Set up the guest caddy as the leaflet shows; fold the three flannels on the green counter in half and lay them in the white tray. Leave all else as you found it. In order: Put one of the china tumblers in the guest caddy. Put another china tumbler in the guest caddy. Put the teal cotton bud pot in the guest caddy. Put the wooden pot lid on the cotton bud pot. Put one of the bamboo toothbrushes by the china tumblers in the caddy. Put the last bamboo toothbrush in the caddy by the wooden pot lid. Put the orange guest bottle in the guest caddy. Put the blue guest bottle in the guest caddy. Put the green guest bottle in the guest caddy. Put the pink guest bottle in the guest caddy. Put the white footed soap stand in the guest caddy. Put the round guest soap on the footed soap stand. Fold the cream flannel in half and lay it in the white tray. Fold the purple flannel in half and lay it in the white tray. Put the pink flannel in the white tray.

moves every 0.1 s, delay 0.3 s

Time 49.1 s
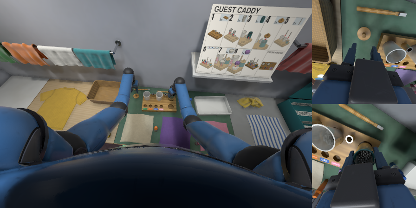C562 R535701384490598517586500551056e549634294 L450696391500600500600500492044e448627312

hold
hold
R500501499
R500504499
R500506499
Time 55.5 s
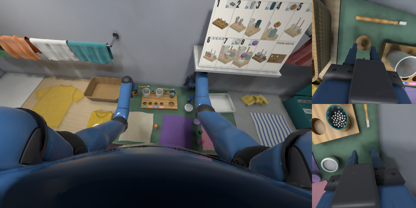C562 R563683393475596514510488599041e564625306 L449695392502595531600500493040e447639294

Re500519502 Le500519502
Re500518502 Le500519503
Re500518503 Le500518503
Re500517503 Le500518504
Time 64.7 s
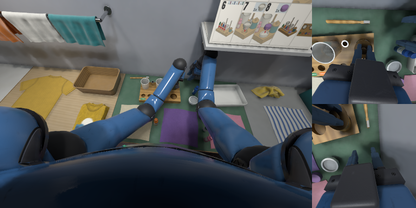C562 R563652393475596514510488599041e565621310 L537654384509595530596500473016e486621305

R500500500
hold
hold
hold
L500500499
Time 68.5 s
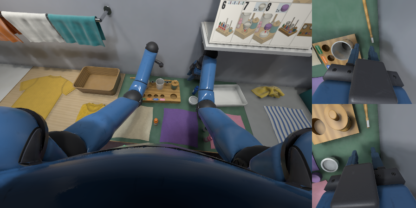C562 R563652393475596514510488599041e565621310 L478650403476596514537496593030e468613321

L485506509503486498500
L486507508503487499500
L487510507502489500497
L489514507502492500500
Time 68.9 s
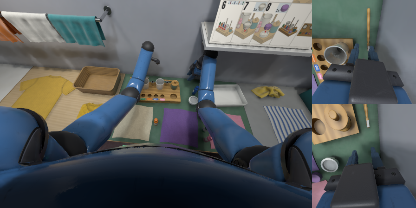C562 R563652393475596514510488599041e565621310 L472652407475596512517492598030e466611324

L491517506502495499496
L494518504
L496515503500500500500
L497510502
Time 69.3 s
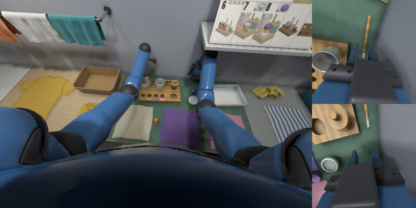C562 R563652393475596514510488599041e565621310 L466658410474596511501489599030e464609326

L498505501
L500502500
hold
hold
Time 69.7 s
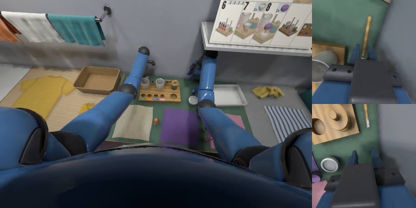C562 R563652393475596514510488599041e565621310 L465664412474596511501489599026e463608327

hold
L499502501
L498505501500501500500
L496509502501501500500
L495513502501502500500
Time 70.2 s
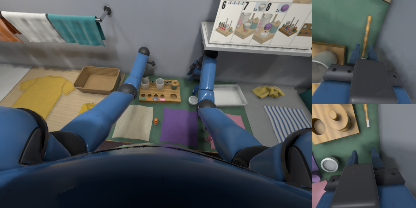C562 R563652393475596514510488599041e565621310 L465664412474596511501488599026e463608327

L495514502501502500500
L495514503
L496511503501501500500
L497508502
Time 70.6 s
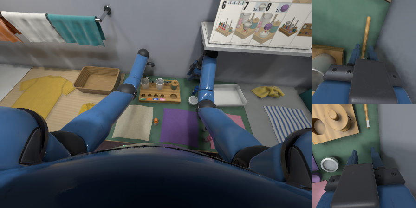C562 R563652393475596514510488599041e565621310 L463669413475596513503488599026e462608327

L498507500
L498507501
L498506501
L499504500
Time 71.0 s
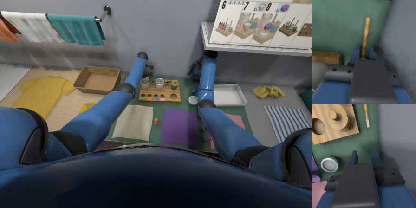C562 R563652393475596514510488599041e565621310 L461674414475596514504487599026e461607328

L500503500
L500501500
hold
hold
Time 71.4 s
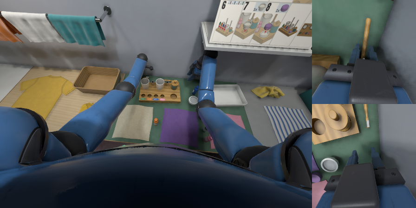C562 R563652393475596514510488599041e565621310 L461676414475596514504487599026e461606328

L500500500500500500474
hold
hold
hold
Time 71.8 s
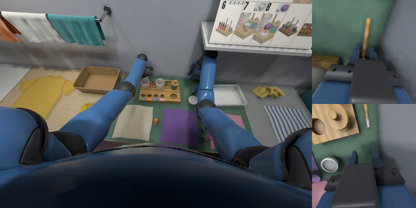C562 R563652393475596514510488599041e565621310 L461677414475596514504487599026e461606329

hold
hold
hold
hold
L500496499
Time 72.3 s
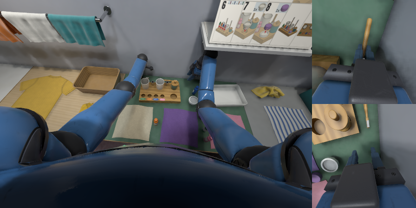C562 R563652393475596514510488599041e565621310 L461677414475596514504487599012e461605329

L500492498
L500487497
L500482496
L500478496500500499500
L501477496500499498500
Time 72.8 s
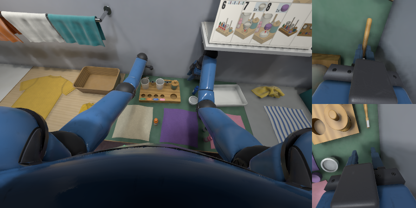C562 R563652393475596514510488599041e565621310 L461674413475596514504487599012e461608327

L504476495501498497500
L507474494503497494500
L511471492504496491500
L513468491504494488500
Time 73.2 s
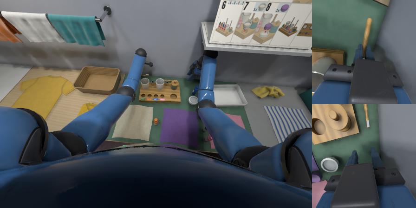C562 R563652393475596514510488599041e565621310 L461665412477596515503486599012e460611325

L514468491505493486500
L514470491506493486500
L513476492505494487500
L511483493505495487500
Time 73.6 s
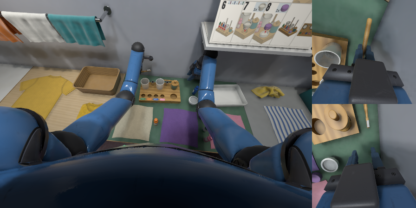C562 R563652393475596514510488599041e565621310 L467650408493598521491478597012e458617321

L510487495505495488500
L509490495504494489500
L508491496504494488500
L508493496505495488500
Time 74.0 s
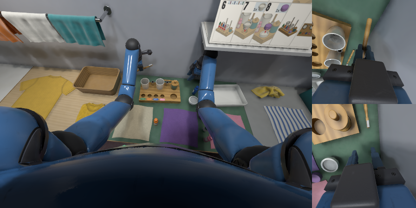C562 R563652393475596514510488599041e565621310 L472641405510595529478473594012e456621317

L508494495506494488500
L508495495506494487500
L508495496505494486500
L507495496505494486500
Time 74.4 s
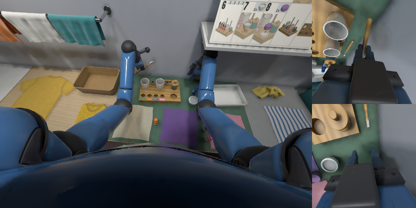C562 R563652393475596514510488599041e565621310 L476638403522591536467472590012e454625314

L507496495506494487500
L508496495506494487500
L508495496506494487500
L507495496506494487500
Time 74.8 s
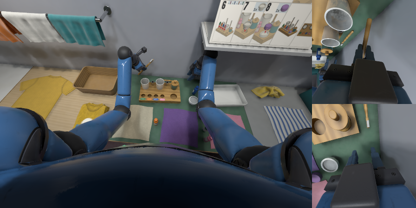C562 R563652393475596514510488599041e565621310 L479636401537580548451473583012e451632306

L507495495506494486500
L507495495506494486500
L506495496506494487500
L506494496505494487500
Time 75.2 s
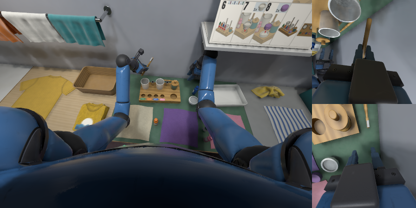C562 R563652393475596514510488599041e565621310 L483634399547566558438478575012e450637297

L507494495506494486500
L507495495506494487500
L506495495506494487500
L505495495506494487500
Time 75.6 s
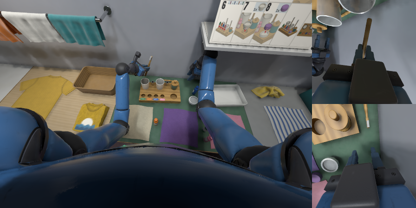C562 R563652393475596514510488599041e565621310 L486631397554550568427486567012e449642288

L505497495505494488500
L505500495504495490500
L504503495503497493500
L503506495502498496500
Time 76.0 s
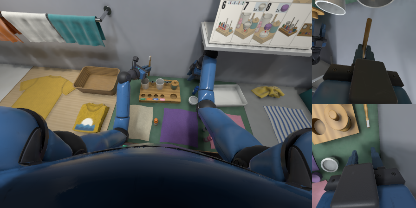C562 R563652393475596514510488599041e565621310 L488629395555535576420494560012e449645281

L502510495501499498500
L502512495501500499500
L502514495
L502514496
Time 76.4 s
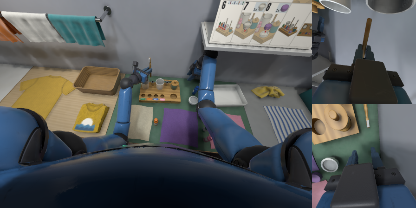C562 R563652393475596514510488599041e565621310 L490632393554527580417500556012e449647273

L502511496
L501507497
L500504498
hold
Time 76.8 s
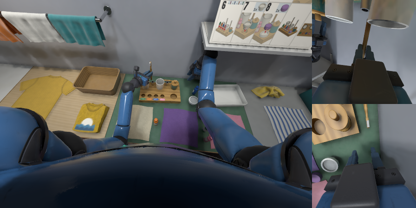C562 R563652393475596514510488599041e565621310 L490638391554526580417500556012e449648270

hold
hold
L502499499
L504500498
L505500498
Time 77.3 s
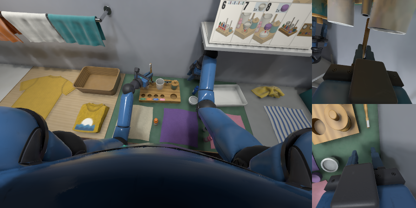C562 R563652393475596514510488599041e565621310 L490639391554526580417500556012e448648268

L504500498
L503501498
L503502498
L502502499
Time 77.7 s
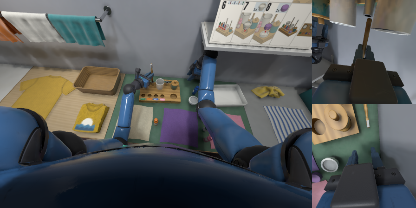C562 R563652393475596514510488599041e565621310 L492639390554526580417500556012e449648268

L500502499
L500503499
L500503500
L500502500
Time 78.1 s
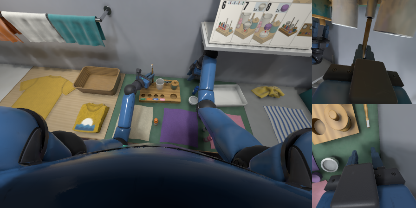C562 R563652393475596514510488599041e565621310 L493640389554526580417500556012e449648267

L500502500
hold
hold
hold
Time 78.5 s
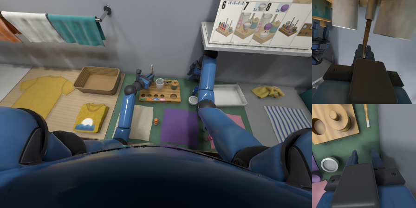C562 R563652393475596514510488599041e565621310 L493641389554526580417500556012e449648267

L500502500
L500504500
L500506500
L500506500
L500506500
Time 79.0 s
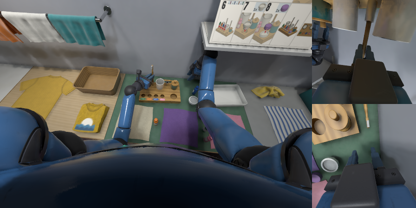C562 R563652393475596514510488599041e565621310 L493642389554526580417500556012e449648267

L500507499
L500506499
L500504500
L500502500
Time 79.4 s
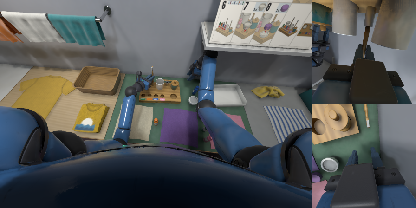C562 R563652393475596514510488599041e565621310 L493645389554526580417500556012e449648266

hold
hold
L500502500
L500503500
L500503500
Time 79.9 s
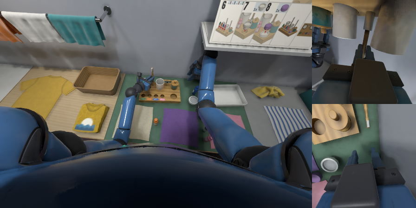C562 R563652393475596514510488599041e565621310 L493647389554526580417500556012e448648265

L500504499
L500504499
L500503500
hold
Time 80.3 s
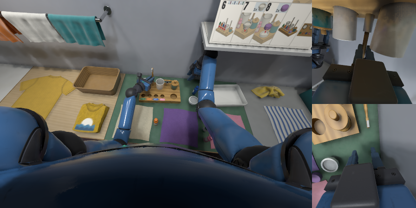C562 R563652393475596514510488599041e565621310 L493649389554526580417500556012e448649265

hold
hold
L500500500500500500512
hold
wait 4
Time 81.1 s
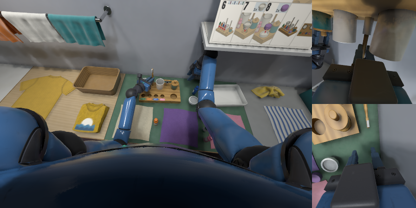C562 R563652393475596514510488599041e565621310 L493650389554526580417500556012e448649265

hold
hold
L499499498
L497497495
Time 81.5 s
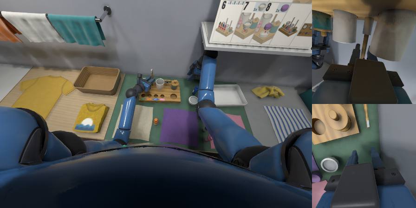C562 R563652393475596514510488599041e565621310 L493650389554526580417500556024e448649265

L494495492
L491494488
L489491484
L487490480
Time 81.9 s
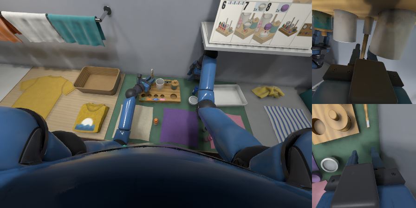C562 R563652393475596514510488599041e565621310 L492649388554526580417500556024e448649264

L484490479500500500503
L481490480
L479490480500500500505
L476491478
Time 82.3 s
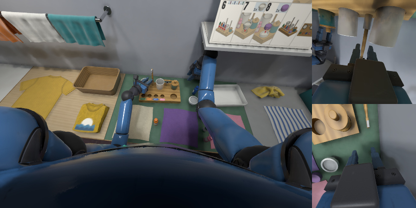C562 R563652393475596514510488599041e565621310 L487645380554526580417500556024e447649255

L478492480501502502505
L483494485503504505500
L489497490504505507500
L494500493504507509500
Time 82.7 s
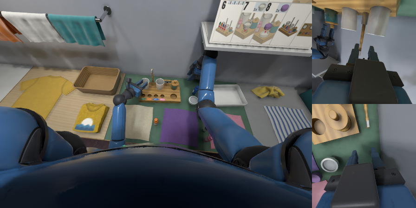C562 R563652393475596514510488599041e565621310 L477641371554527580418499557030e446649247

L497500495505508512500
L499500496506509513500
R499500500 L500502496506510514503
R496500501 L499502496506510514500
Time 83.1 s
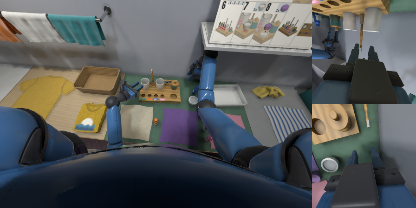C562 R563652393475596514510488599041e565621310 L473640367558528577423488562030e447649246

R492500503 L499502497506510514500
R487499506 L499502497506510514500
R482500508 L499502496506510514500
R477500509 L499501496506510514500
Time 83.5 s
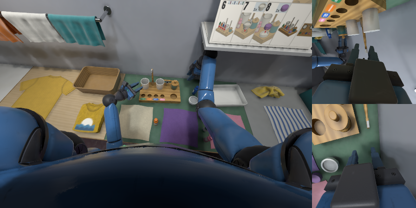C562 R562652393475596514510488599041e564621310 L472641365562534571437467571030e447649249

R473499511500501500500 L499502496506510514500
R468499514 L499502496506510514500
R468501513 L498502497506510514503
R470503511 L498502497506510514500
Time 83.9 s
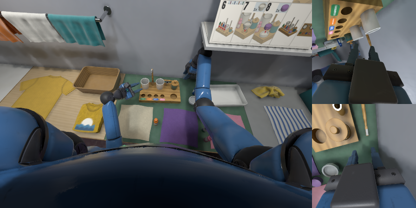C562 R554652397475596514510488599041e561619312 L472641363564541565458448574033e446649253

R474506509500500500495 L499502496505510514500
R478508507 L499502496505510514500
R481512504 L498501496506510514500
R482515503500500500495 L499501496506511514500
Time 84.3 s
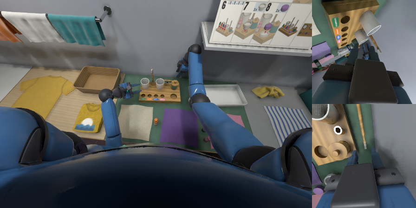C562 R539653403475596514510488599041e553613317 L471643362564550558486433573035e445649257

R484515502500500500495 L499502497506511515500
R486513502500500500495 L498502497506510514500
R490510501500500500496 L497502497506510514503
R493507500 L497502497506510514500
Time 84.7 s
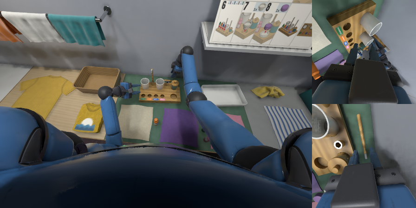C562 R530659405475596513511489599031e549612318 L470644360561559553513426566036e445649261

R496504500 L498502496506510514500
L498501496507510514500
L498501497507510514500
L498502497506510514500
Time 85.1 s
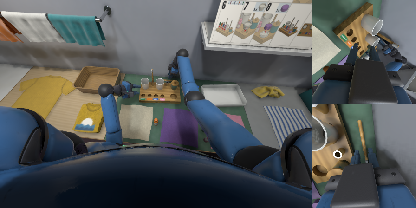C562 R526664405476596513510489599027e547611318 L469645359555567551539426555039e445649262

L498501497506510514500
L497501498506510514500
L497501498506510514503
L498501497506510514500
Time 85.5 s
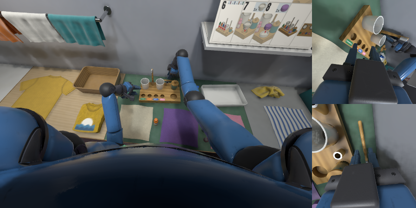C562 R526664405475596513510489599027e547611318 L468646357548573550562432539039e445649263

L497501497506509514500
L497501497506509514500
L498501497506510514500
L497501498506510514500
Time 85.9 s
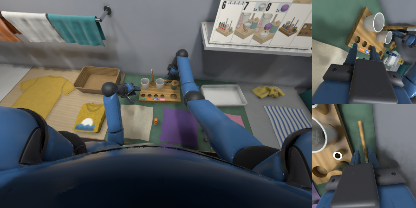C562 R526664405475596513510489599027e547611318 L467646356539577550581445522039e446649263

L497501498506510514500
L497501498506510514500
L497501497506510514503
L497500497506510514500
